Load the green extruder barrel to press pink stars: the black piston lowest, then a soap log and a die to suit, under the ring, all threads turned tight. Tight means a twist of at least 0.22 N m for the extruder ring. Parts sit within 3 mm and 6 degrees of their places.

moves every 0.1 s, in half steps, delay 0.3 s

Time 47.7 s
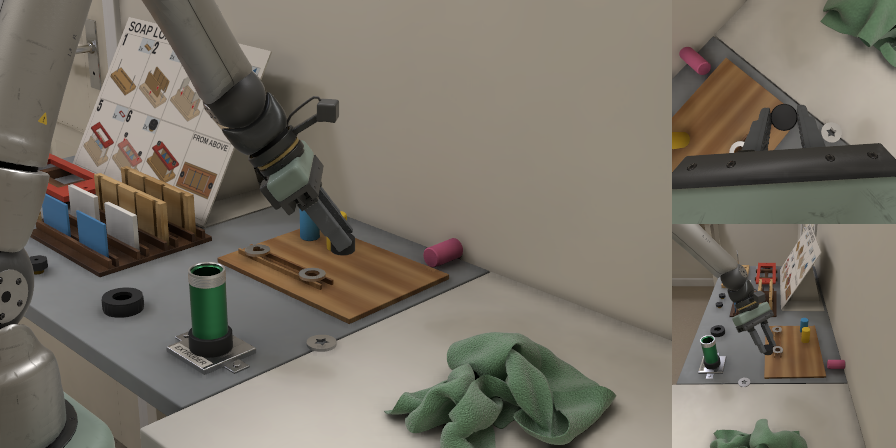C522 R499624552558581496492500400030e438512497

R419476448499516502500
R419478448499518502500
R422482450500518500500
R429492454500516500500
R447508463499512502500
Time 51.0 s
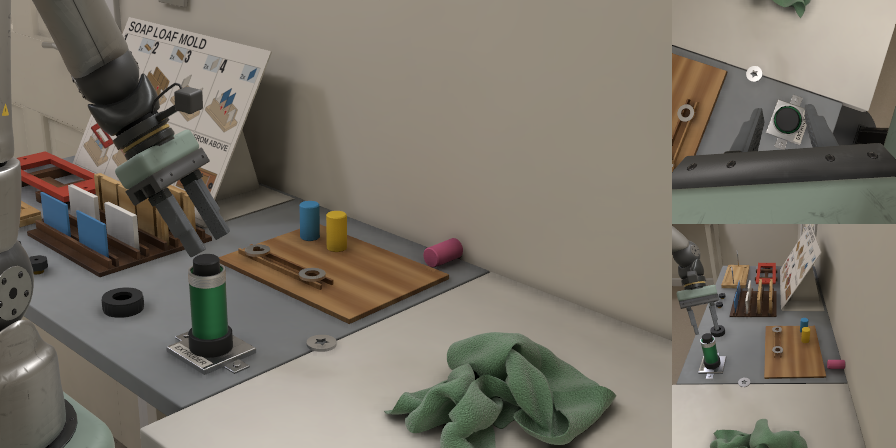C522 R464614531546586477455500411048e422504478

R565498557522550521500
R571504559523550519500
R574506562526550516500
R575508566528550513500
R574506564528548510500
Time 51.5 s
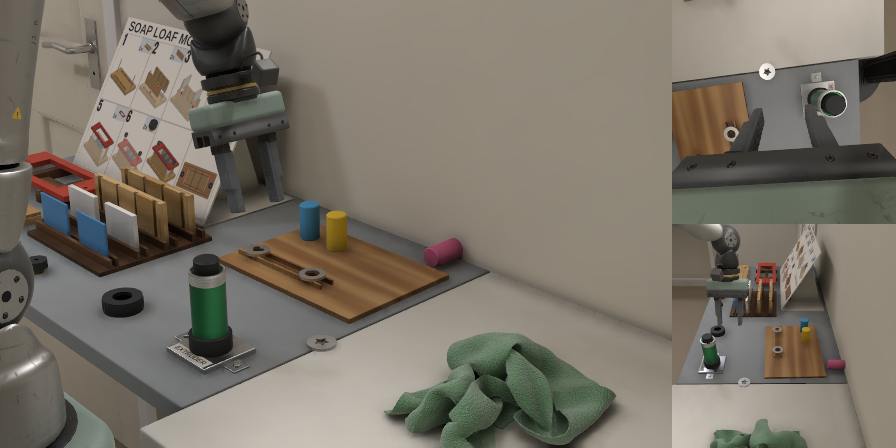C522 R480610545514597479418500442048e434508488

R577506564529550509500
R575506566530550504500
R574506564530550502500
R572508563531550500500
R572510563532550496500
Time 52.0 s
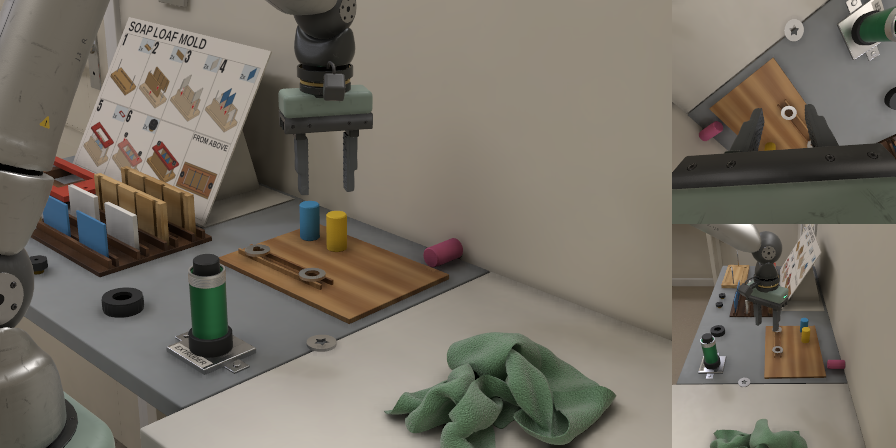C522 R501611563499600503401500487048e449515498

R569512561530550492500
R562518557529550490500
R556526552529550488500
R551534548528550485500
R546544544525550482500
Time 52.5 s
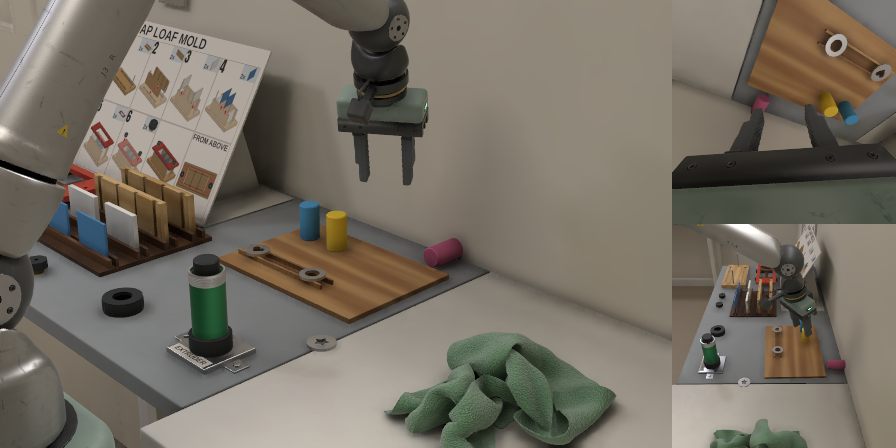C522 R520615580511595529406500534048e457522503

R542558540523548482500
R536572535516536484500
R528582529510520488500
R517576520505510494500
R509560511
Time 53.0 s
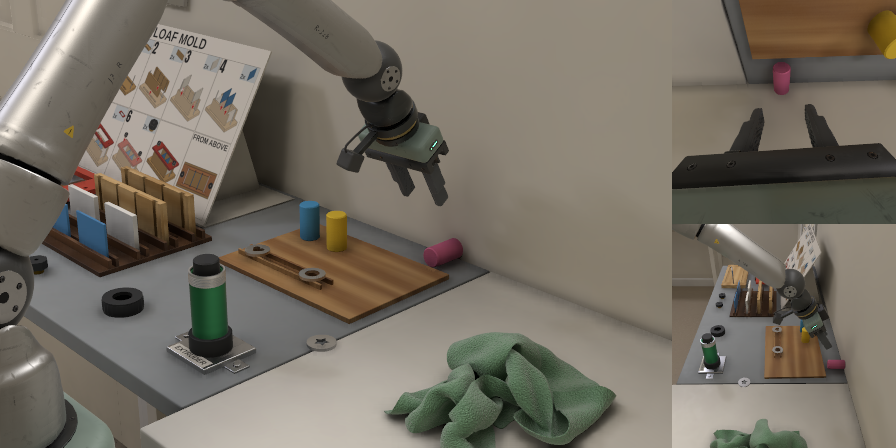C522 R533629592538584538430500571048e456530517

R503534505
hold
R498502499
hold
hold
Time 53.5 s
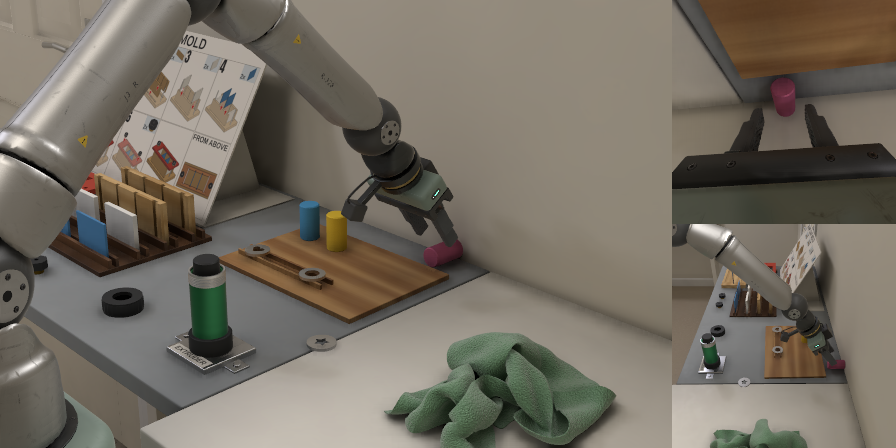C522 R536641595542582538433500574048e459538523

hold
R499514502
R499530502
R500538500
R500534500
